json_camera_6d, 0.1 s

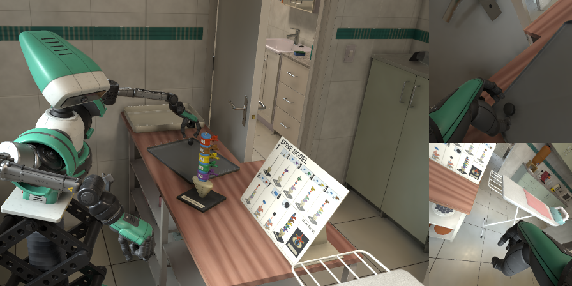R -192 285 1108, -7 91 41, 100 6 4, 14, tips 15 26 124, 15 67 125, 6 44 74, -10 40 66, -21 39 60. L -124 -41 2238, -8 91 41, -93 8 -35, 43, tips 15 -18 124, 23 -75 125, 6 -76 125, -10 -40 66, -21 -39 60. Base. Camera 958, 7 -91 -41
{"right": {"position": [-0.192, 0.285, 1.108], "rotation": [-0.016, -0.416, 0.909, 0.997, 0.060, 0.044], "gripper": 0.014, "thumb": [0.015, 0.026, 0.124], "index": [0.015, 0.067, 0.125], "middle": [0.006, 0.044, 0.074], "ring": [-0.010, 0.040, 0.066], "little": [-0.021, 0.039, 0.060]}, "left": {"position": [-0.124, -0.041, 2.238], "rotation": [0.348, 0.412, -0.842, -0.934, 0.076, -0.349], "gripper": 0.043, "thumb": [0.015, -0.018, 0.124], "index": [0.023, -0.075, 0.125], "middle": [0.006, -0.076, 0.125], "ring": [-0.010, -0.040, 0.066], "little": [-0.021, -0.039, 0.060]}, "base": [0.000, 0.000, 0.000]}

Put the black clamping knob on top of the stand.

{"right": {"position": [-0.192, 0.285, 1.107], "rotation": [-0.015, -0.416, 0.909, 0.997, 0.060, 0.044], "gripper": 0.014, "thumb": [0.015, 0.026, 0.124], "index": [0.015, 0.068, 0.125], "middle": [0.006, 0.044, 0.075], "ring": [-0.010, 0.040, 0.066], "little": [-0.021, 0.039, 0.059]}, "left": {"position": [-0.124, -0.039, 2.242], "rotation": [0.349, 0.415, -0.840, -0.934, 0.078, -0.350], "gripper": 0.043, "thumb": [0.015, -0.018, 0.124], "index": [0.023, -0.075, 0.125], "middle": [0.006, -0.076, 0.125], "ring": [-0.010, -0.040, 0.066], "little": [-0.021, -0.039, 0.060]}, "base": [0.000, 0.000, 0.000]}
